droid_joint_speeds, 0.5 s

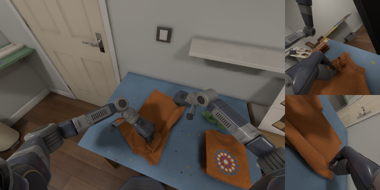R joints 57 52 -87 86 55 -51 -38, 557 -209 842, 26 -23 -94, 54 84 -5, 0, tips 14 40 125, 17 51 126, 6 45 63, -10 43 56, -22 42 51. L joints 35 48 -93 79 107 -71 -89, 334 -22 830, -18 -29 -94, 50 80 -34, 0, tips 15 -40 124, 16 -54 126, 6 -44 64, -10 -41 57, -21 -40 52. Torso joints 603. Base. Camera 111 2 1459, 64 2 -77, 4 -100 0

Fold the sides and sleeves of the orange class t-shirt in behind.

[0.00, 0.00, 0.00, 0.00, 0.00, 0.00, 0.00, 1.00, 0.000, 0.000, 0.000, 0.000, 0.000, 0.000, 0.000, 0.000, 0.000, 0.000, 0.000, 0.000, 0.000, 0.000, 0.000, 0.00, 0.07, 0.00, 0.09, 0.04, 0.01, 0.09, 1.00, 0.000, 0.000, 0.000, 0.000, 0.000, 0.000, 0.000, -0.002, -0.002, 0.000, -0.004, -0.003, -0.001, -0.002, -0.002, 0.000, 0.000, 0.000, 0.000]
